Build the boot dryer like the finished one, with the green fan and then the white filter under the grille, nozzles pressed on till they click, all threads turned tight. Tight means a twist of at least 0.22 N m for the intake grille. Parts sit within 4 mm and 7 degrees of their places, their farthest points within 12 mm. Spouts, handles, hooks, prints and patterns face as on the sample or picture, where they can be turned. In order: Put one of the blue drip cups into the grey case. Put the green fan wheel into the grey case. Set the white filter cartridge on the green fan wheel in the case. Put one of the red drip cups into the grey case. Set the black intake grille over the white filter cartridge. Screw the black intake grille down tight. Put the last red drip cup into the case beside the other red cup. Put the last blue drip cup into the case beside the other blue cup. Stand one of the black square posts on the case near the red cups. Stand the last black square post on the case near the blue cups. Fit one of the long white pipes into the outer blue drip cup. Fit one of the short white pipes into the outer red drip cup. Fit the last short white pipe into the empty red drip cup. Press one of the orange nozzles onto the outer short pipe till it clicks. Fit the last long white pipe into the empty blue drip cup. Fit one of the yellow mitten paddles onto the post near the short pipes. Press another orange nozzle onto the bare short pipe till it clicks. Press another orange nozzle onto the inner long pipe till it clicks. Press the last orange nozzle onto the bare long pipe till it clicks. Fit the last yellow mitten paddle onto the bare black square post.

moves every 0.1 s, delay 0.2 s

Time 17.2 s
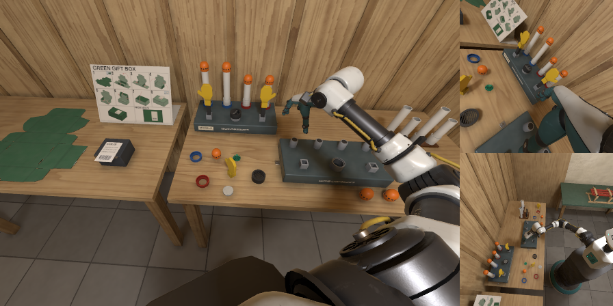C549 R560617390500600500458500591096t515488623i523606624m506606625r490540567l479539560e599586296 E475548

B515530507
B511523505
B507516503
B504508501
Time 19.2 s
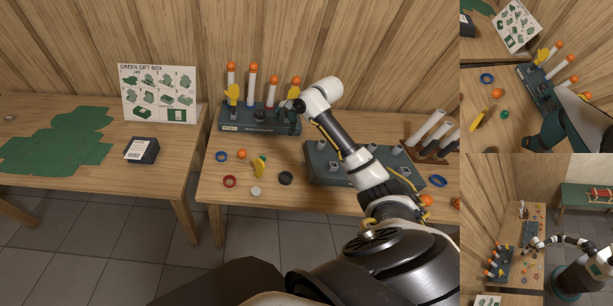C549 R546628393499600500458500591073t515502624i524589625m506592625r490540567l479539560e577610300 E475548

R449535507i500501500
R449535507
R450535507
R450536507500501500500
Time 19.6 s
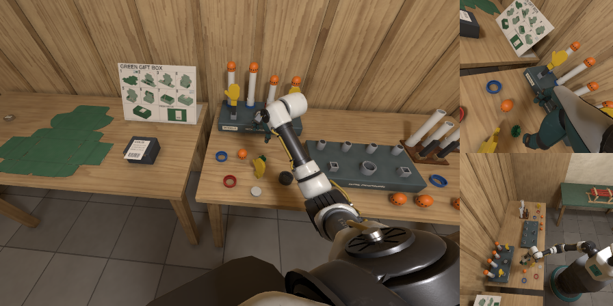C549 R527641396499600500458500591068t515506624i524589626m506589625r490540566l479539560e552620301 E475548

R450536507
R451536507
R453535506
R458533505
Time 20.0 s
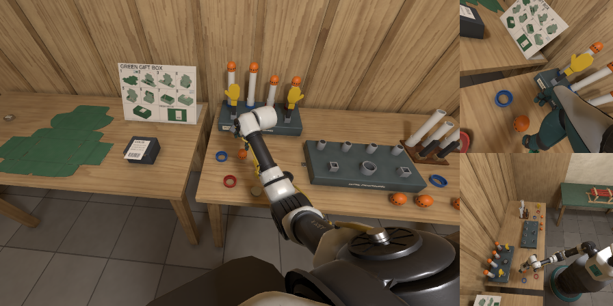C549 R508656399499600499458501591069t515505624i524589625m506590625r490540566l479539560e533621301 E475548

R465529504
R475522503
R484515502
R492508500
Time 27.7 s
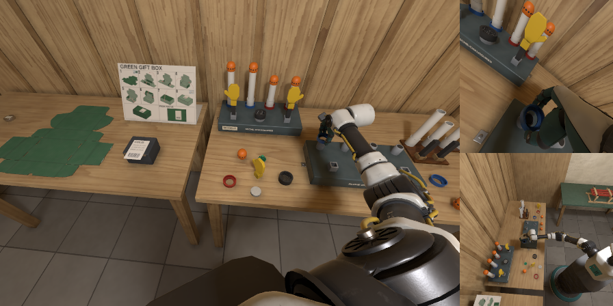C549 R603650403500600500509500600050t515513624i524579625m507579625r490543556l478542551e590599299 E475548

R499512499
R500515499
R500518499
R499518499
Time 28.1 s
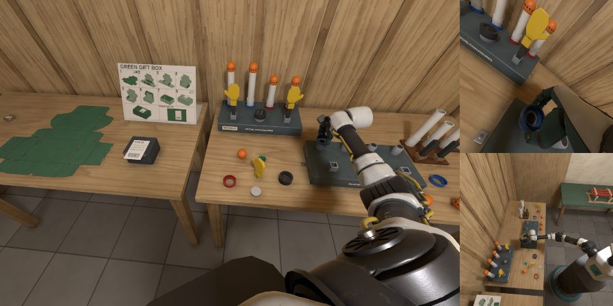C549 R603655404500600500509500600050t515513624i524579625m507579625r490543556l478542551e588601300 E475548

R498516499
R498513498
R499509498
R499505498
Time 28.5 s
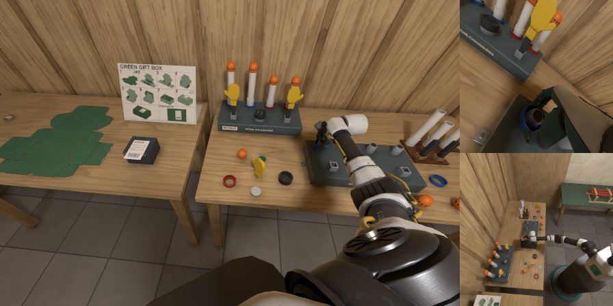C549 R603662404500600500509500600051t515513624i524579625m507579625r490543556l478542551e584603301 E475548

hold
hold
hold
Rt501510499i499495499m500495499
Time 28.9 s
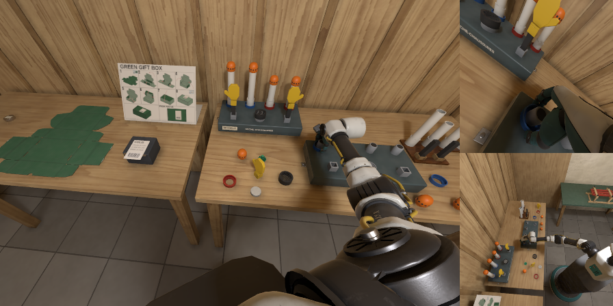C549 R603663404500600500509500600051t515513624i524579625m507579625r490543556l478542551e583604301 E475548

R499498499500499500500t500499500i500499500m500499500
Rt500498500i500502500m500502500
R499495498501501500500t500496500i500504500m500504500
R499484498t500494500i500508500m500508500r500499502l500499501
R499471498m500507500r500500504l500500503
R499461499t500497500i500504500m500504500r500499505l500499503
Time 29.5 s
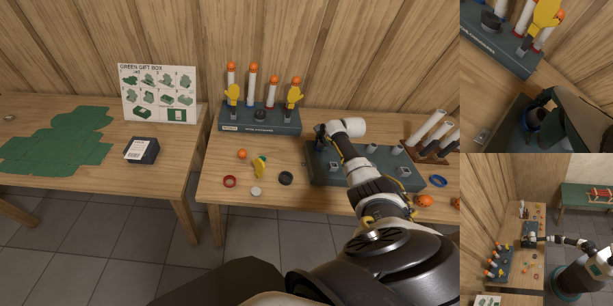C549 R603662403500600500510500600060t515509624i524584625m507583625r490543556l478542551e584604300 E475548

R499461498r500497505l501498506
R497471498t500501500r500497504
R491485497r500498503l500500503
R474496497r500500502l500500502
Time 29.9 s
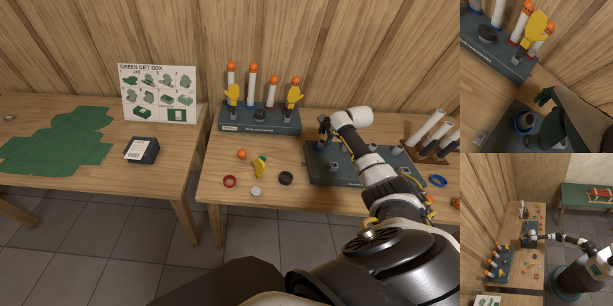C549 R603649404500600501510499599067t515506624i524588625m507587625r490540563l478539557e590599299 E475548

R456502496501500500500r500500502
R443508495
R440512494502500500500r500501501l501500501
R441515494
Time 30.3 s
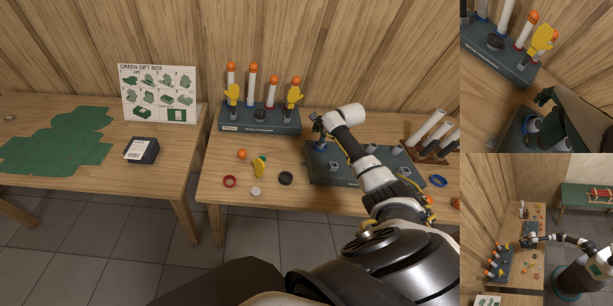C549 R589650402500600501510499599066t515506624i524588625m507587625r490539565l478539559e588604296 E475548

R441517494502500501500
R442517495
R442518495502500500500
R443519495
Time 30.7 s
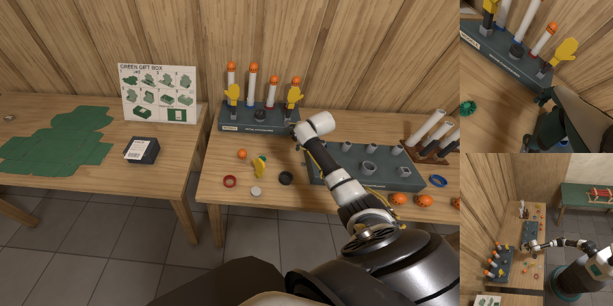C549 R567657401499600504510496599066t515506624i524588625m507587625r490540566l479539560e575616294 E475548

R445520494502499500500
R451519495
R459518496
R471514497501500500500
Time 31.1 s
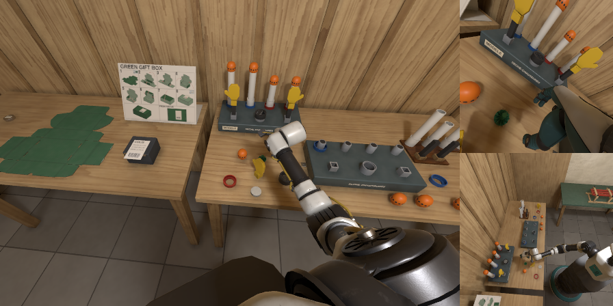C549 R547664399499600506509494599066t515506624i524588625m507587625r490540566l479539560e558624293 E475548

R481510497
R490505498
R495502499
R498500499
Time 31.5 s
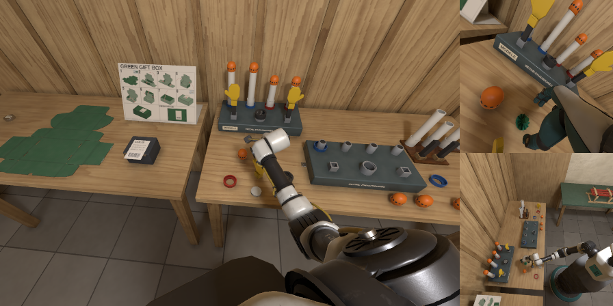C549 R539669399500600507510494599066t515506624i524588625m507587625r490540566l479539560e551627292 E475548

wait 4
R500498499
hold
hold
R500505499t500513500i500488500m500488500
R500512498
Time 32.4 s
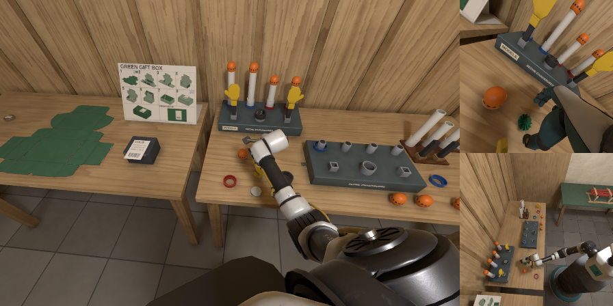C549 R538670399499600507509494599066t515506624i524588625m507587625r490540566l479539560e550627292 E475548

R499514498t500512500i500488500m500488500
R499511498t500510500i500488500m500489500
R499505499t500508500i500495500m500495500
Rt500502500i500494500m500495500
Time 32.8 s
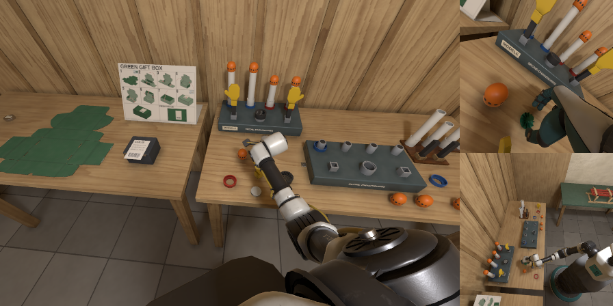C549 R538674398499600506509494599040t515519624i524575626m507574625r490540566l479539560e549627291 E475548

Rt500503500
Rt500503499i500496499m500497499l500500499
Rt500502500i500499500m500499500l500499500
Rt500503499i500497499m500498499l500500499
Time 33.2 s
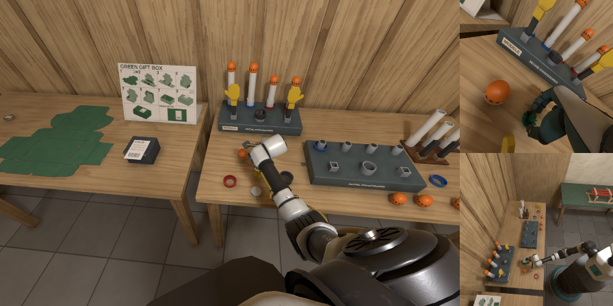C549 R538675398499600507509494599028t515525624i524567626m507568625r490540566l479539560e549627291 E475548

Rt500503500i500496500m500496500l500500501
hold
Rt500502501i500497501m500496501
Rt500503500i500496500m500496500
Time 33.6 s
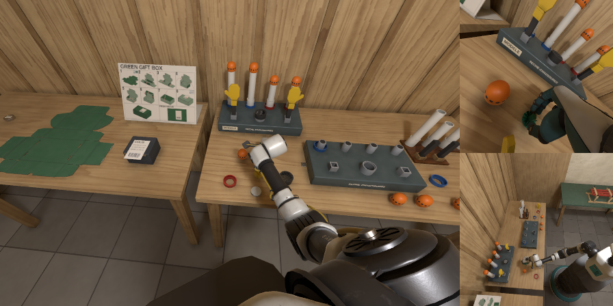C549 R538675398499600507509494599019t515529624i524563625m507564625r490541566l478539560e549627291 E475548

Rt500504500i500495500m500495500
Rt500505500i500494500m500495500l500500499
Ri500495500m500495500
Rt500504500i500495500m500495500
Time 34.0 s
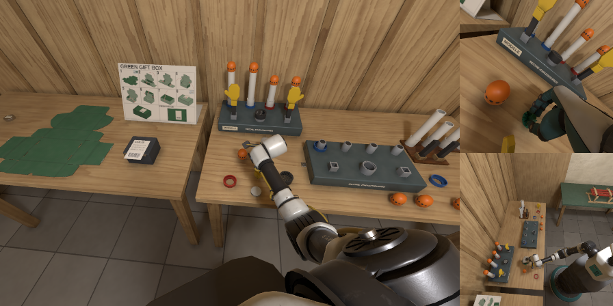C549 R538675398499600507509494599010t515533624i524558626m507559625r490541566l478539560e549627291 E475548

Rt500504500i500494500m500495500
Rt500502499i499499499m500499499
Rt500506498i499498498m499498498r500500499l501500499
R500499499t501511496i499497498m499496497r500500497l501500497
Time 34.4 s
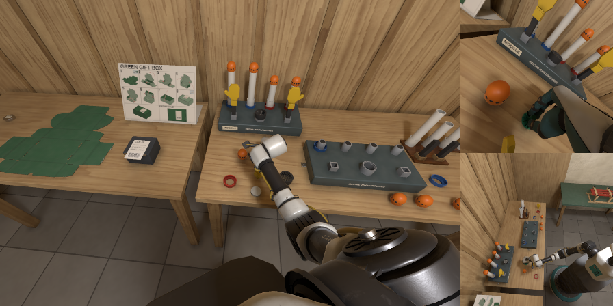C549 R538675398499600507509494599004t515534625i524553626m507555626r490541566l478539559e549627291 E475548

Rt501510497
R500491499500502500500t500507498i499497499m500497499r500500497
R501477499500505500500r500500497l501501498
R507464497501510500500l501501498
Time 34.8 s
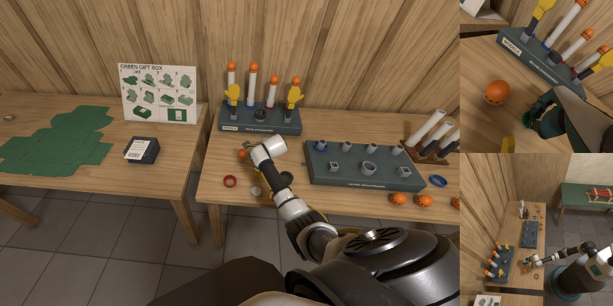C549 R539675398499600506510494599003t516537624i524554625m506556625r490540563l479539557e549627291 E475548

R517457494501515500500m500496498r500500497l500501498
R529458490500519500500
R538462489500521500500t500507498i499496499r500501497l500500498
R545470487499522500500t500509497m500495498l500501498
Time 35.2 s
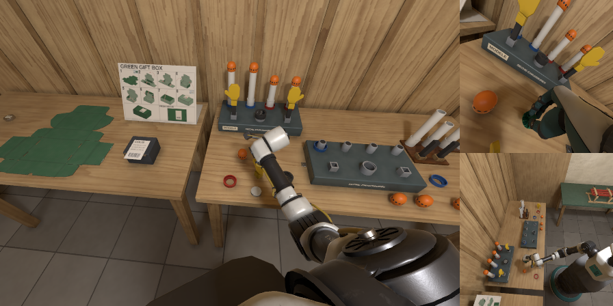C549 R544661397500600507527493596003t515536624i524554625m506556625r490540560l479540554e553626291 E475548

R548476486500522500500t500510497i499495498r500501498
R550480485500522500500r500501498l500501498
R551484485500521500500t500508498i499497499
R551487485499521500500t500507498m499496498r500501499
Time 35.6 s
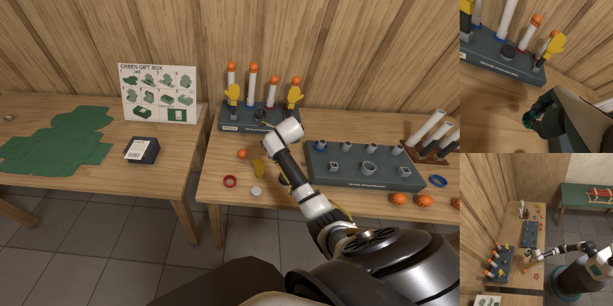C549 R562652392502600507553493584003t515537624i524553625m507556625r490542557l478541552e566623290 E475548

R552489485499521500500t500506498
R552492485500522500500
R552493485500522499500
R552495485500521499500
